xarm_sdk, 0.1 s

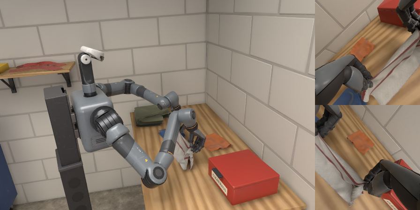R 512 -213 115, -29 0 -96, 96 1 -29, 0, tips 15 41 123, 24 54 126, 6 45 123, -13 48 120. L 553 2 115, -28 9 -95, -90 33 30, 0, tips 16 -35 124, 24 -50 125, 6 -48 125, -13 -48 121. Base. Camera -120 -1192 844, 38 85 -37, 90 -43 -6
right.set_servo_cartesian([511.6, -213.2, 115.3, -163.2, -0.1, 90.4])
right.set_gripper_position(0)
right.move_thumb(15.1, 40.8, 122.6)
right.move_index(24.0, 53.7, 125.6)
right.move_middle(5.6, 45.3, 123.2)
right.move_ring(-12.6, 47.6, 120.5)
left.set_servo_cartesian([553.2, 1.8, 114.8, 162.7, -0.5, -110.2])
left.set_gripper_position(0)
left.move_thumb(16.0, -34.8, 124.1)
left.move_index(23.7, -49.6, 124.7)
left.move_middle(5.6, -48.5, 125.1)
left.move_ring(-12.6, -47.8, 120.8)
base.move(0.0, 0.0, 0.0)

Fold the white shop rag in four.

right.set_servo_cartesian([523.3, -217.2, 102.2, -162.5, 0.1, 89.9])
right.set_gripper_position(1)
right.move_thumb(22.5, 77.6, 101.0)
right.move_index(22.0, 26.9, 112.1)
right.move_middle(5.6, 35.8, 117.1)
right.move_ring(-12.2, 48.3, 120.4)
left.set_servo_cartesian([565.7, 0.9, 101.6, 162.2, -0.4, -110.2])
left.move_thumb(23.3, -77.7, 100.7)
left.move_index(21.6, -24.8, 111.4)
left.move_middle(5.6, -35.6, 117.4)
left.move_ring(-12.3, -47.8, 120.8)
